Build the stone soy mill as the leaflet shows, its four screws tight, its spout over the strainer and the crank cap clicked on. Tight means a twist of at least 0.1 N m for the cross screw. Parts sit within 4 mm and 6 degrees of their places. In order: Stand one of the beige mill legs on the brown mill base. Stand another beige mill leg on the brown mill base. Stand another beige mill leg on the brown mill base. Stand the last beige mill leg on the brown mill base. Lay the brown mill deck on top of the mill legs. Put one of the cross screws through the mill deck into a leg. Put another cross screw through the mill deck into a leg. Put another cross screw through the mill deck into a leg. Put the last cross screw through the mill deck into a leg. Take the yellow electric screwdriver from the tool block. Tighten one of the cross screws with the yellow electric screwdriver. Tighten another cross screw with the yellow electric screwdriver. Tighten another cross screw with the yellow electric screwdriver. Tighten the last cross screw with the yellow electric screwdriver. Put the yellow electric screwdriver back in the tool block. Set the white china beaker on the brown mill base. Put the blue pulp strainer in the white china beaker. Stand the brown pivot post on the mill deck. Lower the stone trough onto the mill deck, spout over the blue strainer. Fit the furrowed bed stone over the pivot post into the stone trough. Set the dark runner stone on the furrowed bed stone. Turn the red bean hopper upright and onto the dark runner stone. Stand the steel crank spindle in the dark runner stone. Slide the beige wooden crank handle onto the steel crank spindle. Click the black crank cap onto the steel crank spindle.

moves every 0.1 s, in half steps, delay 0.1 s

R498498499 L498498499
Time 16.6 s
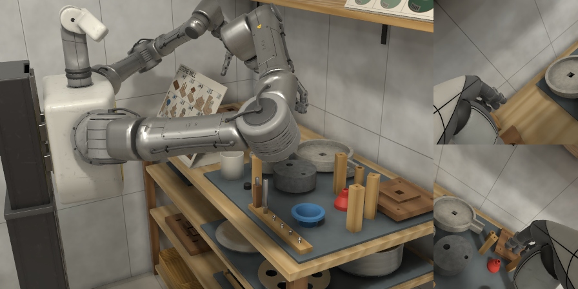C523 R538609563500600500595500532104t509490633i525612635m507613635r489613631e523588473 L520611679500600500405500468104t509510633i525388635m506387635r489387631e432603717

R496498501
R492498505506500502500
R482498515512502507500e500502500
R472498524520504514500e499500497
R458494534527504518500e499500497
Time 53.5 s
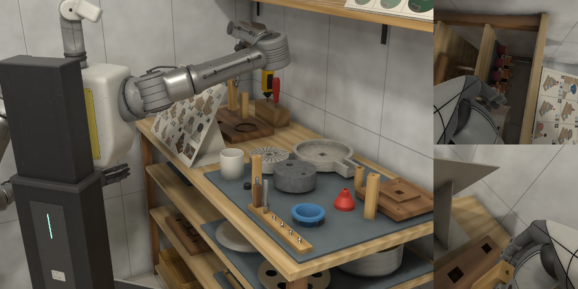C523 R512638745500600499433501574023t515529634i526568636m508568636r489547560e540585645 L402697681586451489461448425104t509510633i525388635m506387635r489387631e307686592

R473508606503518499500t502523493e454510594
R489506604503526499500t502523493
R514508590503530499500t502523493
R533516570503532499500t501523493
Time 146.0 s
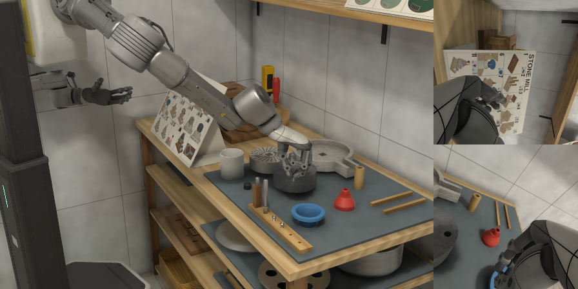C523 R549651559500600499600500497001t517541634i526560636m507556635r489545566e456555525 L405625702570451448428448454104t509510633i525388635m506387635r489387631e278615673

R495480613502472502500
R493482613502470502500
R493480613500468500500
R491480611500468500500
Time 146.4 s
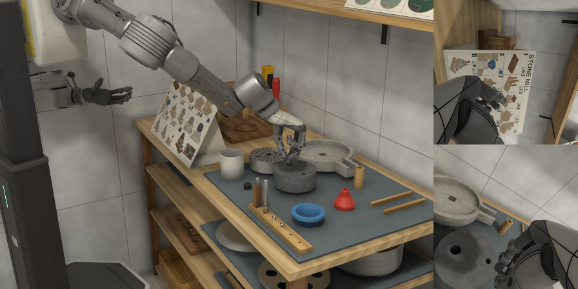C523 R549647583500600500598500518001t517541634i526560636m507556635r489545566e463555529 L405625702570451448428448454104t509510633i525388635m506387635r489387631e278615672

R487480611502468500500
R485482612502468500500e539502531
R483482612502466500500e541502535
R483480612502466502500e539508537
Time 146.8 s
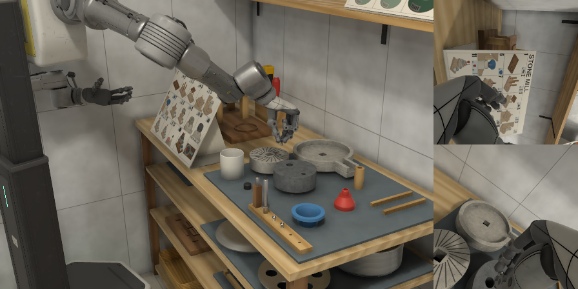C523 R547644606500600499592500540001t517541634i526560636m507556635r489545566e471556536 L405625702570451448428448454104t509510633i525388635m506387635r489387631e278615672

R481480610502466502500e540514541
R479482610500466500500e540516543
R477480610500464500500
R475480608502464500500
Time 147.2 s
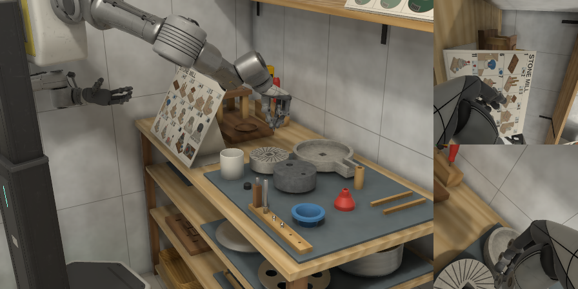C523 R543640633500600499577500564001t517541634i526560636m507556635r489545566e482560547 L406625702570451448428448454104t509510633i525388635m506387635r489387631e278615672

R473480609502464500500
R469482609502464500500
R467482609502462500500
R465482607500462500500
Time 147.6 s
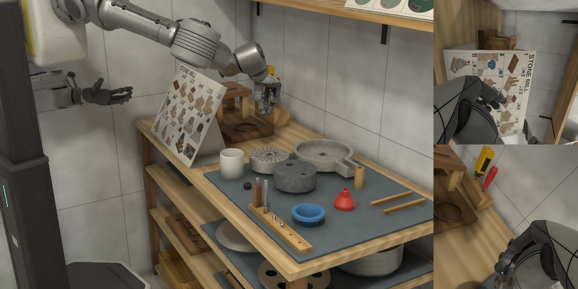C523 R538637653500600500560500580001t517541634i526560636m507556635r489545566e488563555 L406625702570451448428448454104t509510633i525388635m506387635r489387631e278615672

R465482605500462500500
R463482605500462502500
R459484606502462502500
R456484604502462500500
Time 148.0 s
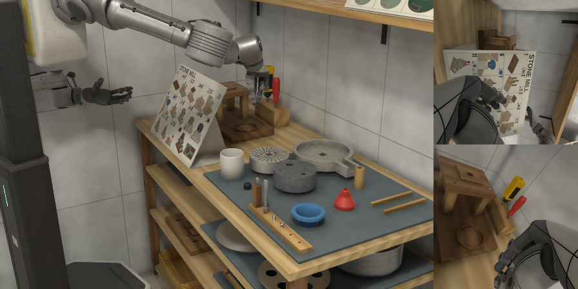C523 R530634678500600500532501595001t517541634i526560636m507556635r489545566e498566574 L406625702570451448428448454104t509510633i525388635m506387635r489387631e278615672

R454486600500462500500
R452486598500460500500
R450488598502460500500
R448490599502462500500
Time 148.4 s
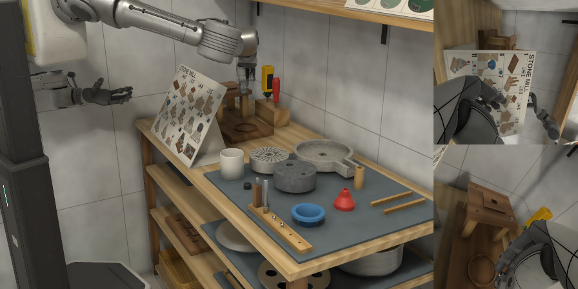C523 R521632699500600500504500600001t517541634i526560636m507556635r489545566e503568592 L406625702570451448428448454104t509510633i525388635m506387635r489387631e278615672

R446494597500462500500
R444496595500462500500e508500602
R440500593500462500500
R441506585500464500500
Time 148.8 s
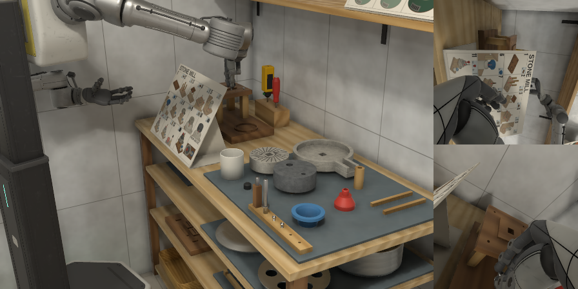C523 R511632717500600500479500598001t517541634i526560636m507556635r489545566e505569608 L406625702570451448428448454104t509510633i525388635m506387635r489387631e278615672

R446516575502468500500
R460524551502478500500
R474528528500488500500
R489518509
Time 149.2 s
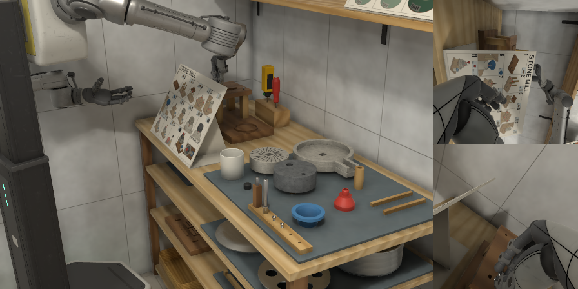C523 R501635733499600500458500591001t517541634i526560636m507556635r489545566e503571626 L405625703570450448428448454104t509510633i525388635m506387635r489387631e278615672

hold
R498498498
hold
hold
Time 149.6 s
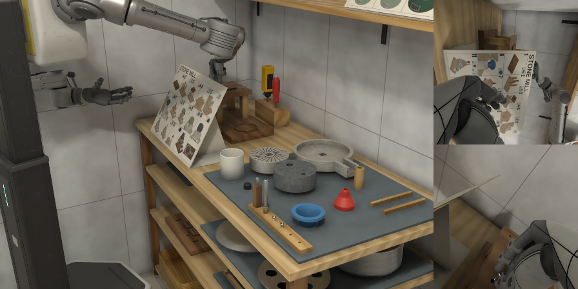C523 R500638734499600499456500590001t517541634i526560636m507556635r489545566e502573628 L405625702570451448428448454104t509510633i525388635m506387635r489387631e278615672

R498502500
R498506498
R498508498
R498506498
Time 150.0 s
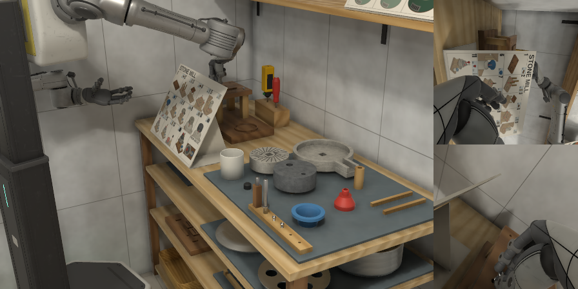C523 R500639734499600499456500590001t517541634i526560636m507556635r489545566e502573628 L405625703570451448428448454104t509510633i525388635m506387635r489387631e278615672

hold
hold
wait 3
R500498496
hold
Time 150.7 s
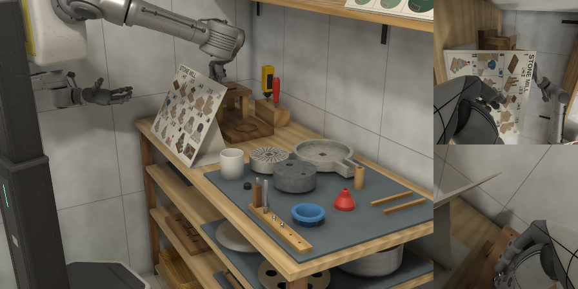C523 R500639734499600500456500590001t517541634i526560636m507556635r489545566e501574628 L405625703569451448428448454104t509510633i525388635m506387635r489387631e278615672

hold
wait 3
R496500500
hold
hold
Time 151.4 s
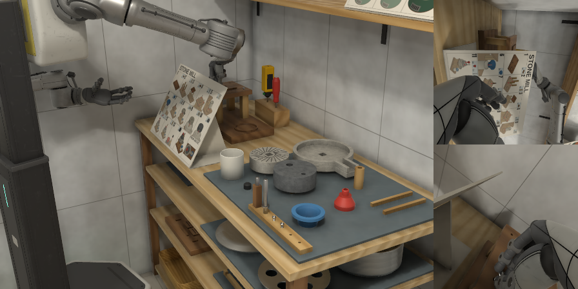C523 R499640734499600500456500590001t517541634i526560636m507556635r489545566e501574628 L405625703569451448428448454104t509510633i525388635m506387635r489387631e278615672

hold
R500500498
R500502498
R498504498
R498504500
hold
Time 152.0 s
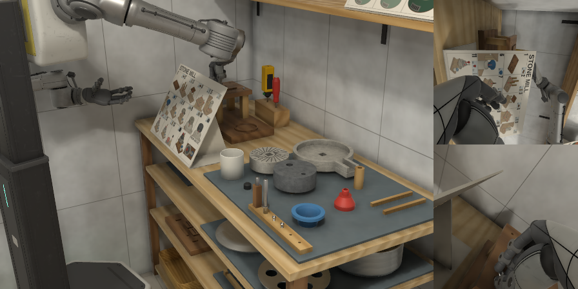C523 R500641734499600500456500590001t517541634i526560636m507556635r489545566e501574628 L405625703570451448428448454104t509510633i525388635m506387635r489387631e278615672

R498502498
hold
hold
R500496498
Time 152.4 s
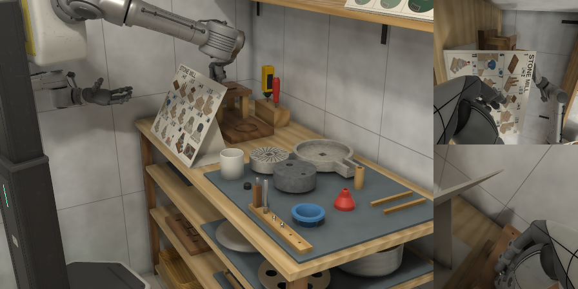C523 R500641734499600499456500590001t517541634i526560636m507555635r489545566e501574628 L405625703570451448428448454104t509510633i525388635m506387635r489387631e278615672

R498494498
R498492498
R498492498
hold
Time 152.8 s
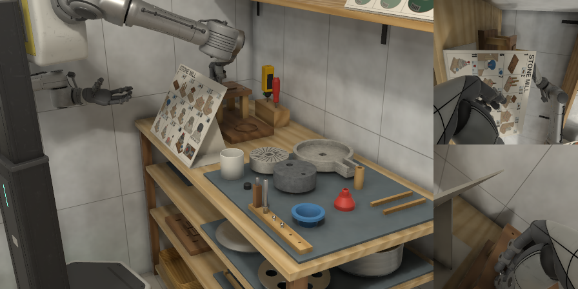C523 R500640734500600499456500590001t517541634i526560636m507555635r489545566e501574628 L405625703569451448428448454104t509510633i525388635m506387635r489387631e278615672

hold
R498498500
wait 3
R496498500
hold
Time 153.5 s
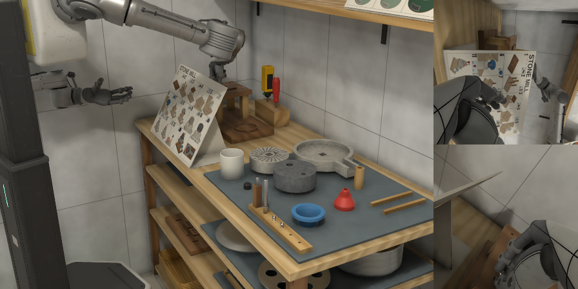C523 R500640734499600500456500590001t517541634i526560636m507555635r489545566e501574628 L405625703569451448428448454104t509510633i525388635m506387635r489387631e278615672

R496500500
R498500500
hold
hold
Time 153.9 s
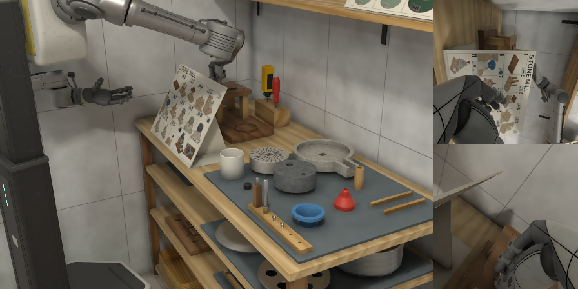C523 R499640734499600499456500590001t517541634i526560636m507555635r489545566e501574628 L405625703570451448428448454104t509510633i525388635m506387635r489387631e278615672

hold
R498500500
R498502500
R498504498
R498504498
hold
